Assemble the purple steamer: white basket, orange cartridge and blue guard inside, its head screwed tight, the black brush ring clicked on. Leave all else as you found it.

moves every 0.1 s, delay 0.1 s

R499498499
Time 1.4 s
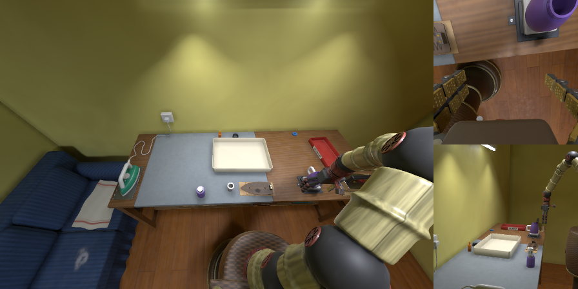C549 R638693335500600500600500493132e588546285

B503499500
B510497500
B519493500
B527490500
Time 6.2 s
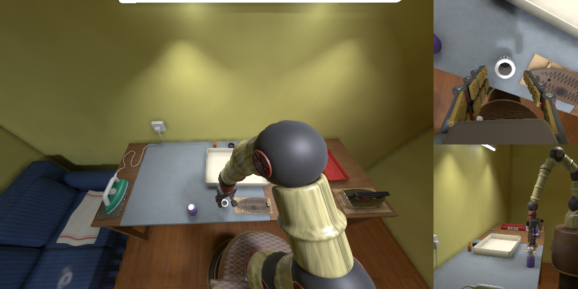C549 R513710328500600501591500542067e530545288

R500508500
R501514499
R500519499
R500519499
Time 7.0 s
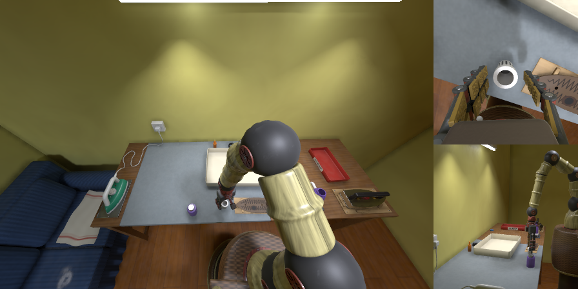C549 R513720328500600500591500542067e526552296

hold
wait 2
R501497499
R502497499
hold
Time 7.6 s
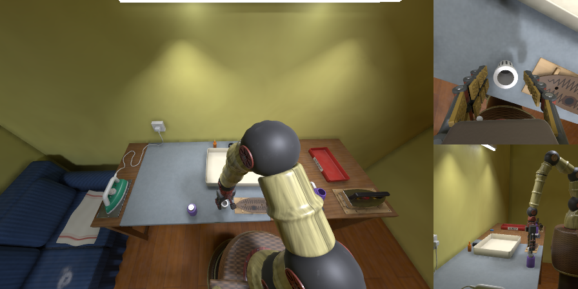C549 R513720328500600501591500542067e526552296

hold
hold
R500499499500500500472
hold
hold
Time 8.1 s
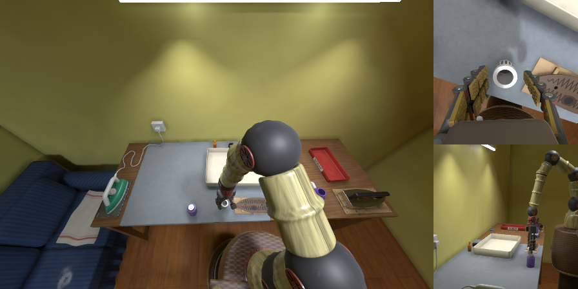C549 R513720328500600500591500542067e526552296

R501498499
hold
hold
hold
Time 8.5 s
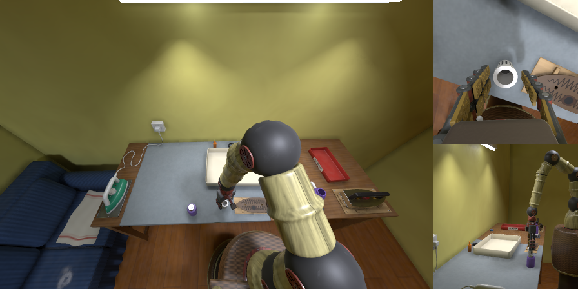C549 R513720328500600500591500542055e527552296

hold
hold
hold
R501499499500500500495
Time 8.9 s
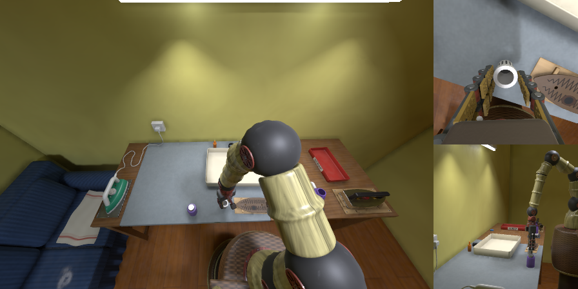C549 R513720328500600500591499542043e526552296

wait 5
R502478499
R503456499
R507442499
R513442499
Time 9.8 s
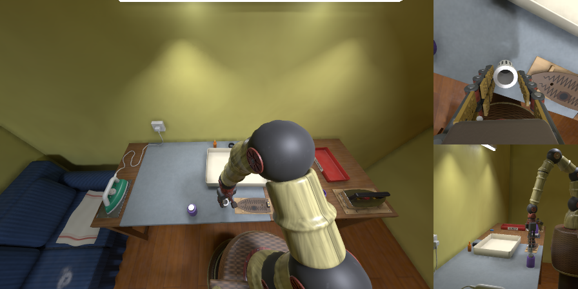C549 R514712327500600501591500542043e530546289

R520444501
R527447502
R536453502
R544460502
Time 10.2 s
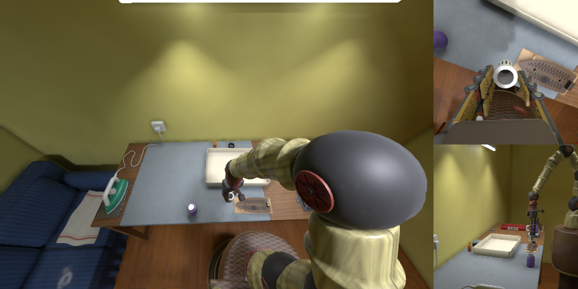C549 R521689328499600501591500542043e540534270

R550469502
R554476503
R558484503
R560489503
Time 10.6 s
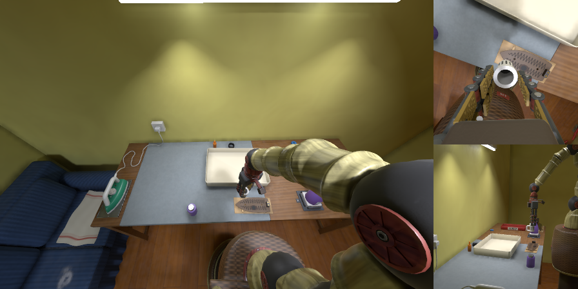C549 R540676329499600501591501542043e547530258

R560494502
R560496502
R560497502
R561497502
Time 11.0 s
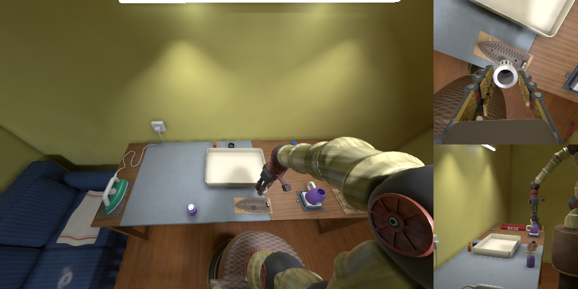C549 R564673331499600501591501542043e551530258

R561497503
R560497502
R560497502
R560497503500500499500
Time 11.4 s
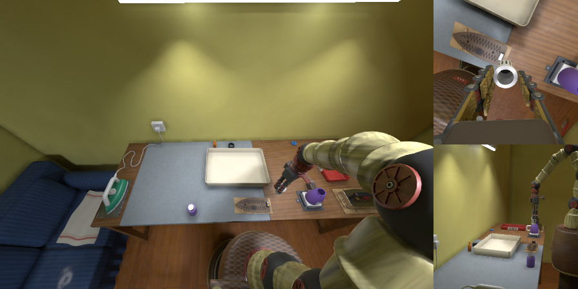C549 R588672332499600501591501542043e556531263

R560497503
R560498502
R560498502
R559497502
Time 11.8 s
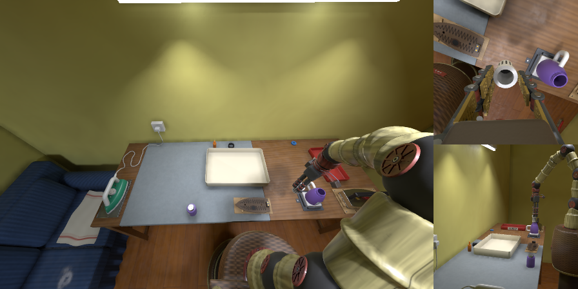C549 R613672333499600501591501542043e566534270

R559497503
R559498503
R558502502
R553507502
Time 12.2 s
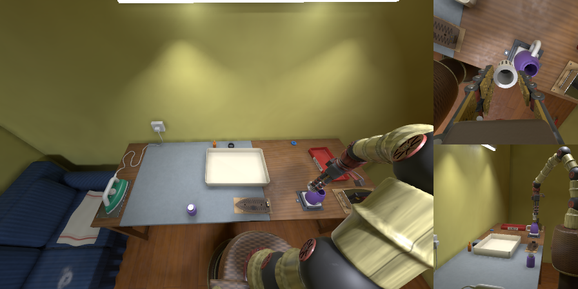C549 R637671334499600500591501542043e579538276

R535518501
R515524500
R502517499
R498505498
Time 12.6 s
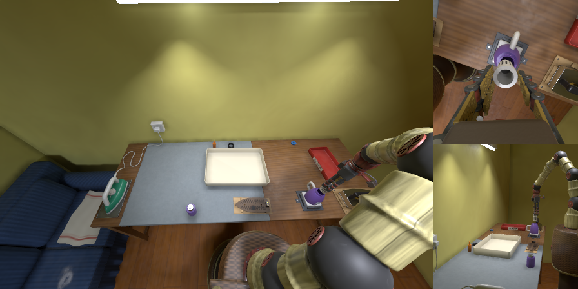C549 R652679335499600500591501542043e589544281

hold
hold
hold
hold
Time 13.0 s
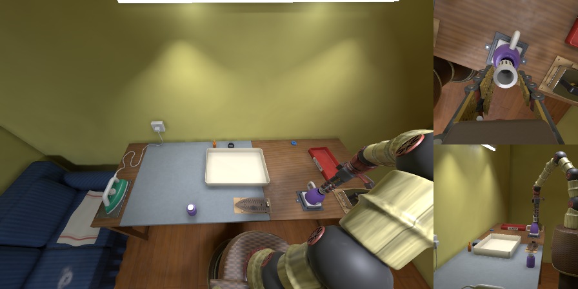C549 R652680334500600501591500542043e590545281

R499498500
hold
R498498499
hold
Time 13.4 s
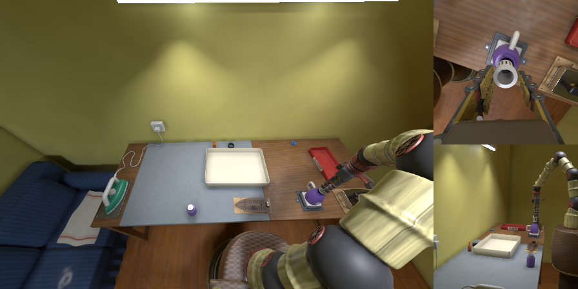C549 R652680334500600500591500542043e590545281

hold
hold
R500500500
R501502501
R501503501
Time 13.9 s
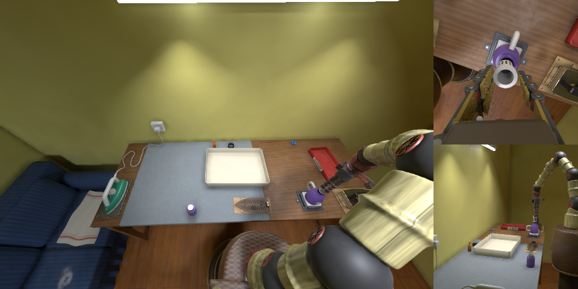C549 R652681335500600500591500542043e590545282

R500502500
R499504499
R498507498
R498513498
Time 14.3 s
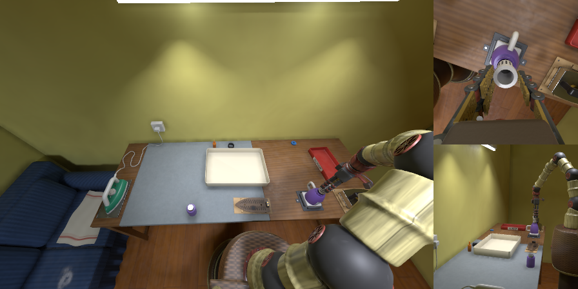C549 R653683335500600500591500542043e591546283

R499518499
R499521499
R499520499
R498516499
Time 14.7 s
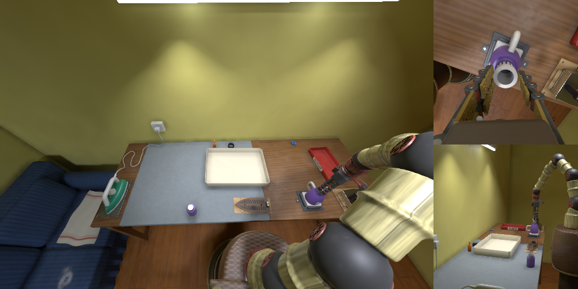C549 R653690335500600500591500542043e594549285

R499510499
R499504499
hold
hold
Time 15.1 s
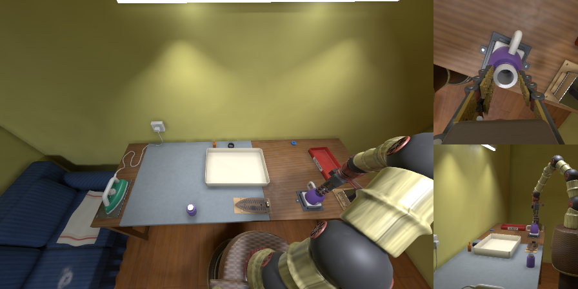C549 R653696335500600500591500542043e596552287

hold
hold
hold
R498498498
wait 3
R499498499500500500515
